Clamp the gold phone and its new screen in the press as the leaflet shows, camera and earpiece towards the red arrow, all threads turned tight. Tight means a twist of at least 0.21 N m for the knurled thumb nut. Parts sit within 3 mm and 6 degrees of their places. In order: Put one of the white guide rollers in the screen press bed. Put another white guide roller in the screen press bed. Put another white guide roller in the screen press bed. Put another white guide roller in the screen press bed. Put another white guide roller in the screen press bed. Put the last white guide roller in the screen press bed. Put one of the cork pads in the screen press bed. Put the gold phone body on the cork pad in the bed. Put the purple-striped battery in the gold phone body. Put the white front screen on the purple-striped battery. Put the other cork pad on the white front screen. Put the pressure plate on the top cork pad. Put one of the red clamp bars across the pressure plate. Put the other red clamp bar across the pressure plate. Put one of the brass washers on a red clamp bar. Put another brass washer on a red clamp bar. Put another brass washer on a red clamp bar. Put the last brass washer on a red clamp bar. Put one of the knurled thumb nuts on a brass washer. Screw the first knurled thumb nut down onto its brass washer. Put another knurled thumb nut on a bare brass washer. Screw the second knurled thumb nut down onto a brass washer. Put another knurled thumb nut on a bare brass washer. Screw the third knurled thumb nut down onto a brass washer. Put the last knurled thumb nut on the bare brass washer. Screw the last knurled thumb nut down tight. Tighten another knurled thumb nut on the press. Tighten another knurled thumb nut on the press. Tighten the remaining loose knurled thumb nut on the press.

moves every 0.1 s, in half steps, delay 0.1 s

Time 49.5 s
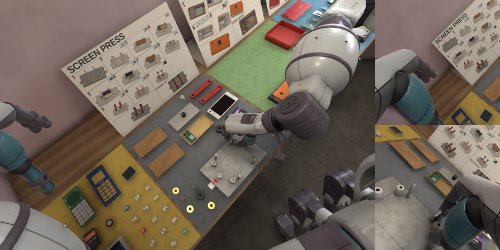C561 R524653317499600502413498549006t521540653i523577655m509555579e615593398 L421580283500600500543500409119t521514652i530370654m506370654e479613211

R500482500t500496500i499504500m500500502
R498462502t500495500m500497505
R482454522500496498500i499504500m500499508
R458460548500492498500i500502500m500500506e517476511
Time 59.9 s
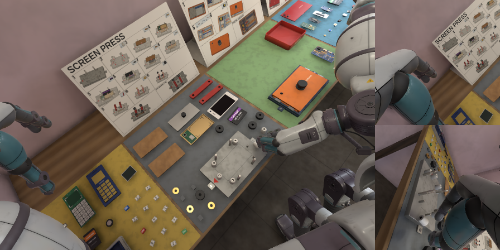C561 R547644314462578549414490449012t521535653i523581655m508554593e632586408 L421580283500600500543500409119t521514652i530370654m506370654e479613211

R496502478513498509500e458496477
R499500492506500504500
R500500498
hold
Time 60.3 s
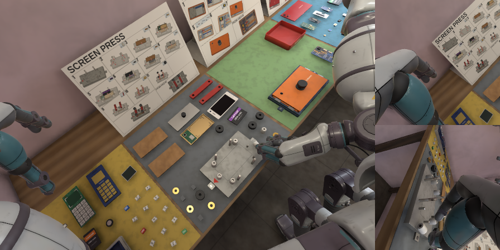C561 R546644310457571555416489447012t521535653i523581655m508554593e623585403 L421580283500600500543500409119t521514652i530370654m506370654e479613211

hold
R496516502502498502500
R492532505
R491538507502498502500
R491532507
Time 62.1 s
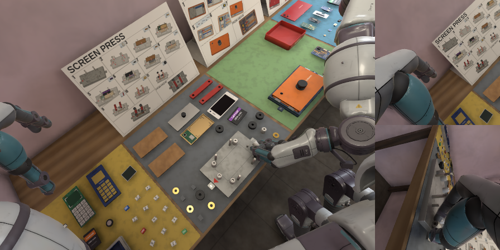C561 R543654312454570555417488446004t522541654i523576656m508554593e623592404 L421580283500600500543500409119t521514652i530370654m506370654e479613211

Rm500499496
Rt500507498m500500496
Rm500500496
Rt501506499m500500496
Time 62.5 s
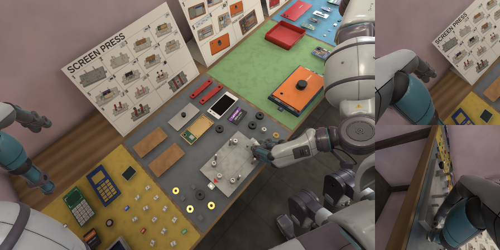C561 R543654312454570555417488446003t521542653i524575655m509554589e623592404 L421580283500600500543500409119t521514652i530370654m506370654e479613211

Ri501492498m500500496
R500498502
R498480500m500500496
R498460500t500505499i501494499m500501497
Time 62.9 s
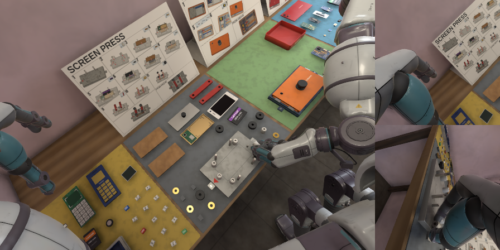C561 R543654312455570555417488446003t522541653i524575655m509554584e623592404 L421580283500600500543500409119t521514652i530370654m506370654e479613211

R498458500494498496500t500504499i500496499m500501499e515468507
R498468502485498491500m500500502
R498480504477500486500
R500488506472500480500m500500502
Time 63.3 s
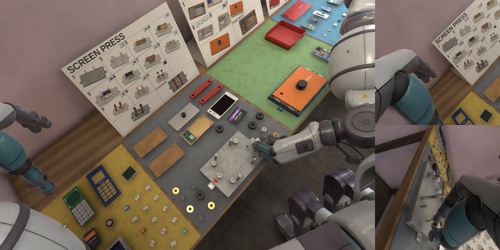C561 R543647312456574552417488446004t522541654i524575655m509555583e626587405 L421580283500600500543500409119t521514652i530370654m506370654e479614211

R501492510470500478500
R501492510468500478500e550500524
R503494510466500479500t501506499i501495499e550502522
R505496512468500478500t501506498m500500499e548504520
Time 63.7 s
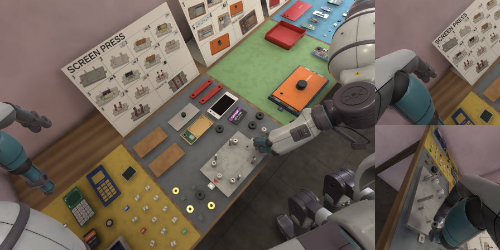C561 R543645313470590532415490449004t522541653i524575655m509555584e638586411 L421580283500600500543500409119t521514652i530370654m506370654e479614211

R507500513468500478500t501507498i501494498e548508520
R507502513468500478500t501506498m500500498e543510517
R509504515468500478500e543514517
R509504517468500478500i501493498m500500498e543518515
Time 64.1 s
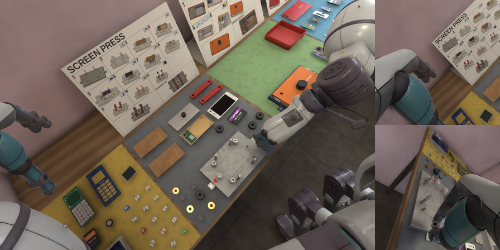C561 R546645314485598511413492451004t522541653i524575655m509555583e647588414 L421580283500600500543500409119t521514652i530370654m506370654e479614211

R511508515468500478500e539522513
R509508515468500478500e535528511
R509512515468500478500e531536510
R507510515468500478500e529540508
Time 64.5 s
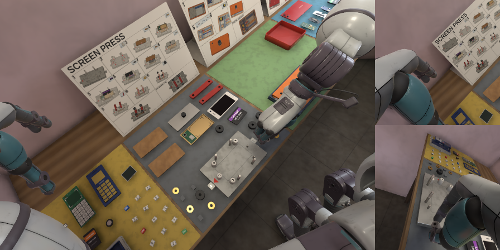C561 R548647316498600491412494452004t522541653i524575655m509555581e652592416 L421580283500600500543500409119t521514652i530370654m506370654e479614211

R507512513468500478500e522546504
R507510513468500478500
R507512511468500478500
R503512510468500478500
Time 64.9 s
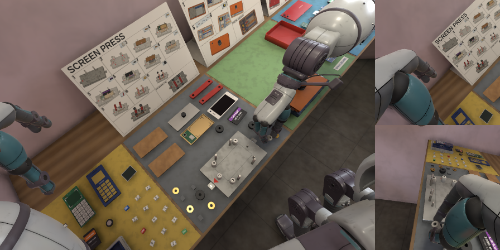C561 R551649319515593466412497454004t522541653i524575655m509555581e658605417 L421580283500600500543500409119t521514652i530370654m506370654e479614211

R501514510468500478500t500505499i501495499
R501514508470500478500t500506499i501494499
R500514506472500480500i501495499e501552490
R498516504474500482500i500495499m500500501e499544490
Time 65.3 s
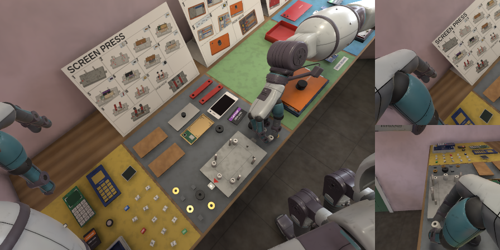C561 R552650319526581448411499454004t522541653i524575655m509555581e659615416 L421580283500600500543500409119t521514652i530370654m506370654e479614211

R498524502483500487500t500504499i500496499m500500502
R500530500m500500503
R500522500498500498500
hold
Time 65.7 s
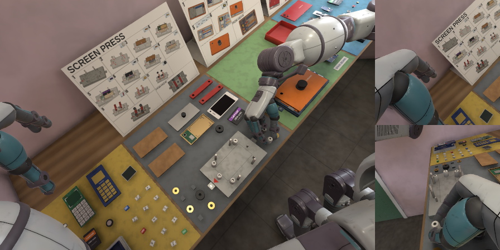C561 R552655320533571439411502454004t522541653i524575656m509555583e659623414 L421580283500600500543500409119t521514652i530370654m506370654e479614211

hold
hold
hold
R500504500
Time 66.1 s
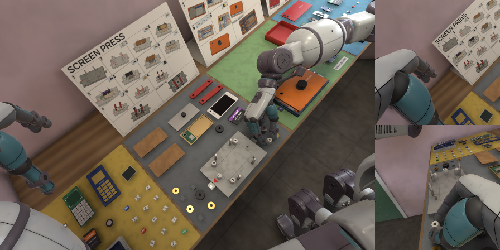C561 R552656320534571438411502454004t522541653i524575656m509555584e659624414 L421580283500600500543500409119t521514652i530370654m506370654e479613211

R500510500
R500512500
R500510500
R500500500
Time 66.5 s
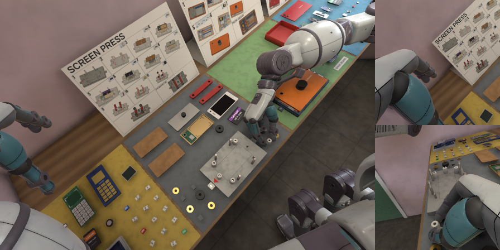C561 R552657320533571438411502454004t523541653i524575655m509555584e660625413 L421580283500600500543500409119t521514652i530370654m506370654e479614211

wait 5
Ri501496499m500500501
Rt500502500i500498500
Rt500499500i500501500m500500499
Rm500500499
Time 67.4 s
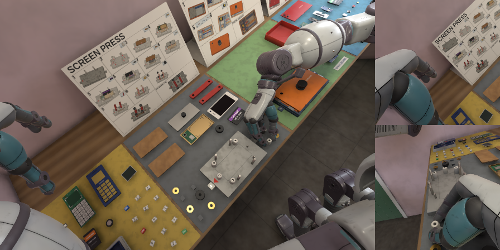C561 R552657320533571438411502454006t522540654i524577656m509555584e660625413 L421580283500600500543500409119t521514652i530370654m506370654e479614211

Rt500499500i500501500
Rt500499500i500501500
Rt500497500i500503500
Rt500493500i499506500m500500502
Rt499492499i499505499m500500503
hold
Rt499499500m500500503
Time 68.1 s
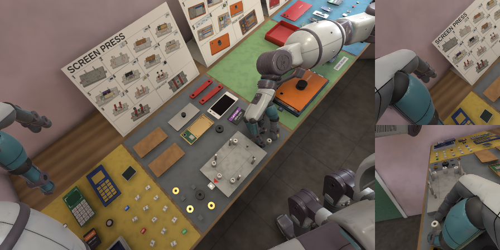C561 R552657320534571438411502454014t522534653i523581655m509555586e660625413 L421580283500600500543500409119t521514652i530370654m506370654e479614211

Rt500502500m500500503
R500498500t500502500m500499505
R500486498502500502500
R500470496504500504500m500500503
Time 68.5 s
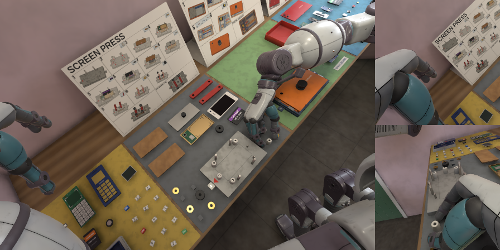C561 R552657320533571438411502454015t522533653i523583655m509554591e660625413 L421580283500600500543500409119t521514652i530370654m506370654e479614211

R502468496514504505500
R504478496525510508500
R504486496531516510500e505410518
R504488496531518510500e503404516
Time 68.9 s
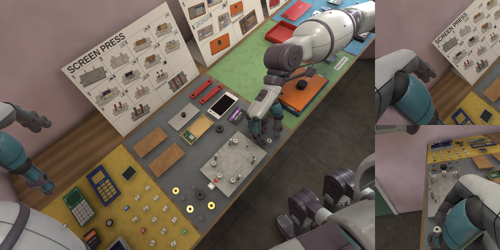C561 R552652319527580446409503458015t522534653i523583655m509554593e659616415 L421580283500600500543500409119t521514652i530370654m506370654e479613211

R504488496533516509500e499404512
R504492494533516511500e492410505
R504490494533516511500e486412499
R506492494531516512500e484420495
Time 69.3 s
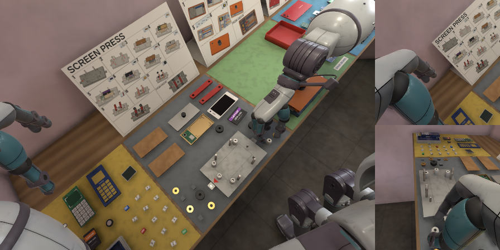C561 R552650319516592464404505471015t522534653i523583655m509554593e659597418 L421580283500600500543500409119t521514652i530370654m506370654e479613211

R506494494533516509500
R503494492533516509500
R503496492531516510500
R504496494527514510500
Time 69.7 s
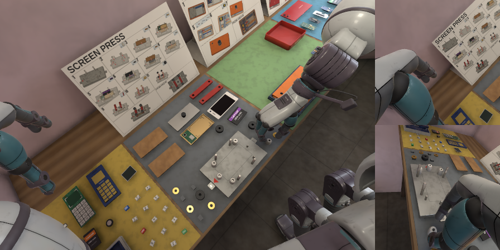C561 R553649318506599485401503484015t522534653i523583655m509554593e654582416 L421580283500600500543500409119t521514652i530370654m506370654e479613211

R502496496521510506500
R502498498514506503500
R500500498510504503500
R500500498
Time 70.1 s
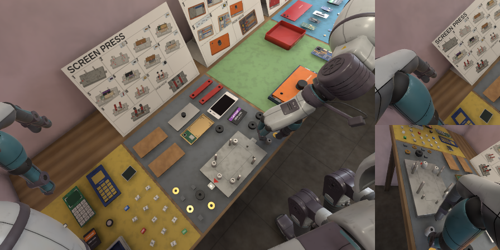C561 R553649318501600498400501491015t522534653i523583655m509554593e648577414 L421580283500600500543500409119t521514652i530370654m506370654e479613211

R500500498504502502500
hold
hold
hold
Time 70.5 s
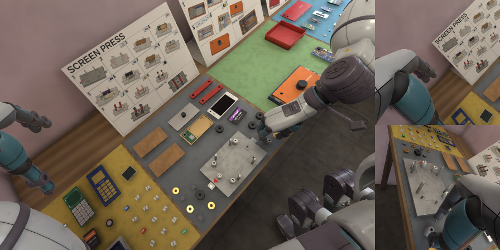C561 R553649318500600500400500492015t522534653i523583655m509554593e647577413 L421580283500600500543500409119t521514652i530370654m506370654e479614211

R502516500500500498500e496502498
R502530500
R500536500502500498500
R500534500
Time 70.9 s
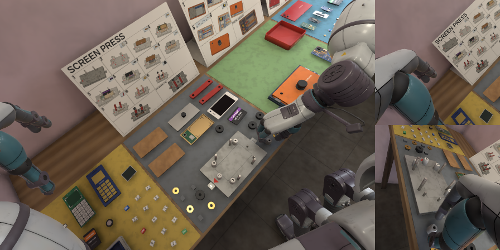C561 R553653318501600500400501492015t522534653i523583655m509554593e646578413 L421580283500600500543500409119t521514652i530370654m506370654e479613211

R500520500
hold
hold
Ri500499500
Rt500504500i501495500
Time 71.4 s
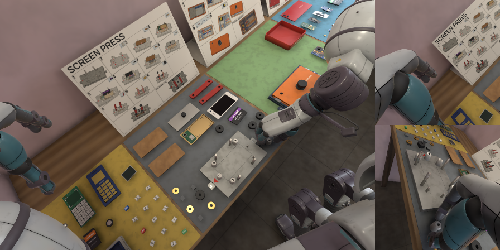C561 R553656318501600501400501492015t522534653i523583655m509554593e645581413 L421580283500600500543500409119t521514652i530370654m506370654e479613211

Rt500508500i501492500
Rt500510500i501495500
Rt499503500i500495500
Rt500498500i500499500
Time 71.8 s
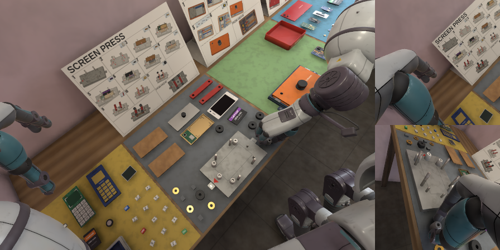C561 R553656318501600501400501492004t522541653i524577655m509554593e645581413 L421580283500600500543500409119t521514652i530370654m506370654e479614211

Rt500501499i500495499m500500499
Rt501506498i501493498m500500496
Rt501509498i501492498
Rm500500496
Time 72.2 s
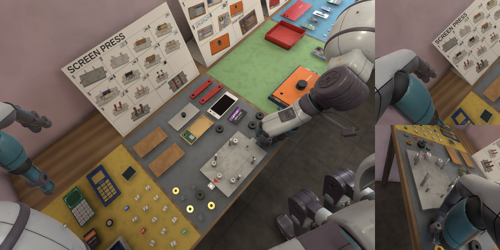C561 R553656318501600501400501492004t522540653i524574655m509554590e645581413 L421580283500600500543500409119t521514652i530370654m506370654e479614211

Rt501509498i501492498m500500496
Rm500500496
Rm500500496
R500498500m500500496
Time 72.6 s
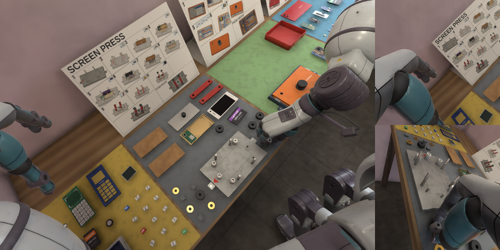C561 R553656318501600501400501492003t522541653i524574655m509555585e645581413 L421580283500600500543500409119t521514652i530370654m506370654e479614211

R500482500
R494464498m500500496
R473456494500498500500e485464491
R449460488500496500500e462464479
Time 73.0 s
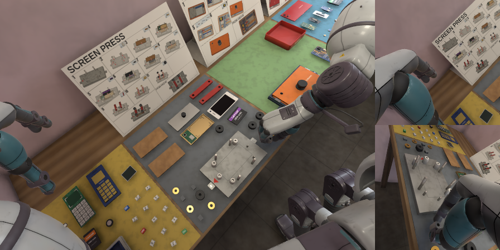C561 R552651318501600501400501492003t522541653i524574655m509555581e645579413 L421580284500600500543500409119t521514652i530370654m506370654e479614211

R426468482500496500500m500501498e444476472
R416478479498496502500e439488471
R436500483e454510482
R463514493498498502500e475516492
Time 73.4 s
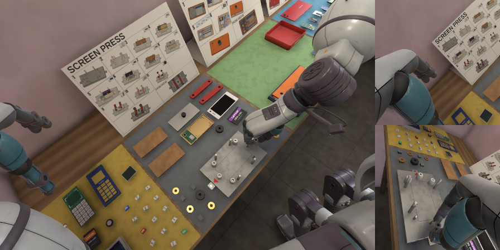C561 R537645314501600500401501489004t522541653i524574655m509556578e635573408 L421580283500600500543500410119t521514652i530370654m506370654e479613211

R488516499
R496504500
hold
hold
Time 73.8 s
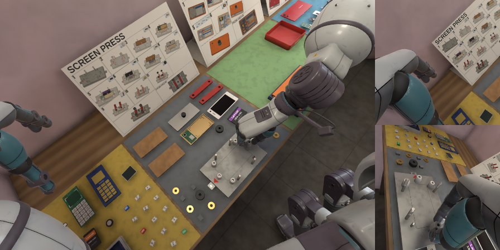C561 R534647313500600500401500489004t522541653i524574655m509556578e631575407 L421580284500600500542500409119t521514652i530370654m506370654e479614211

R502502500500500502500
R502502500500500504500
R502502500500500506500
R502506498500500506500
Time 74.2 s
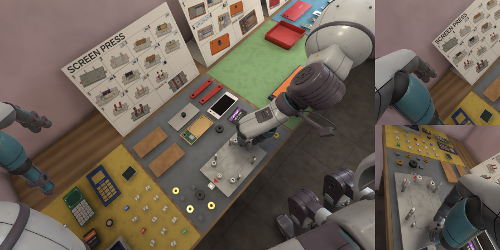C561 R534648313498600500401498489004t522541653i524574655m509556578e632576407 L421580283500600500543500409119t521514652i530370654m506370654e479614211

R502510498500500504500
R500512500500500502500
R500512500
R500514500
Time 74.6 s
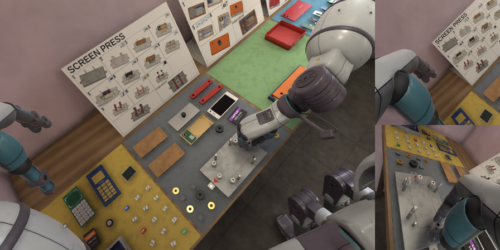C561 R534650313496600500401496488004t522541653i524574655m509556578e632578408 L421580283500600500543500409119t521514652i530370654m506370654e479614211

R500512500
R500512500
hold
hold
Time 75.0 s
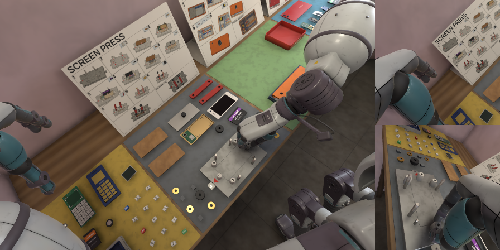C561 R534652313496600500401496489004t521541653i524574655m509556578e632580408 L421580283500600500543500409119t521514652i530370654m506370654e479614211

hold
Rt501504499i501495498
Rt500501500i500499500
Rt500499500i500501500
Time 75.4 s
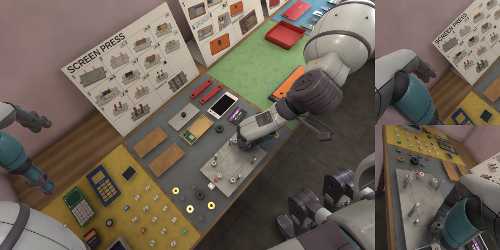C561 R534652313496600500401496489004t521541653i524575655m509556578e632581408 L421580283500600500543500409119t521514652i530370654m506370654e479614211

hold
Rt500499500i500501500
Rt500499500
Rt500495500i499504500
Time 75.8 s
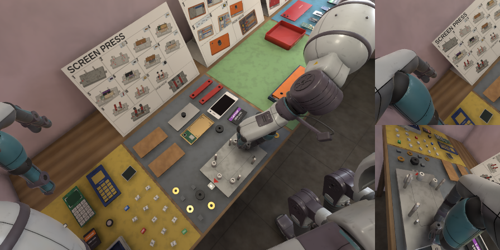C561 R534652313496600500401496488006t521540653i524576655m509556578e632581408 L421580283500600500543500409119t521514652i530370654m506370654e479614211

Ri499505499m500499506
Rm500499505
Ri500502500m500499509
R500492500t501499500i500502500m500500506
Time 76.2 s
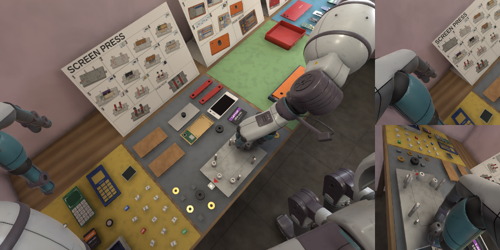C561 R534652313496600500401496488013t521535653i523581654m509555583e632581408 L421580283500600500543500409119t521514652i530370654m506370654e479614211

R502472500500498500500i500501500m499501505e506474500
R509460507500492498500m499500503
R526464522500482496500m500500503
R546482545500478496500m500500503
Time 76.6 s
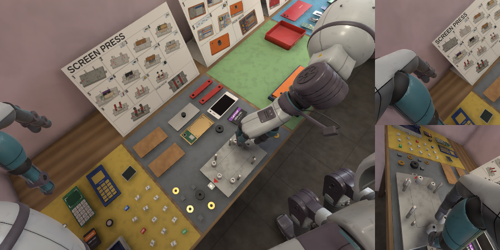C561 R535647314497600500401497484014t522535653i523583655m508554590e634576408 L421580283500600500543500409119t521514652i530370654m506370654e479613211

R563502561500478496500e595490535
R565518563500480496500m500500502e595500533
R552518552500484496500e578502524
R535516531500490496500e551506516
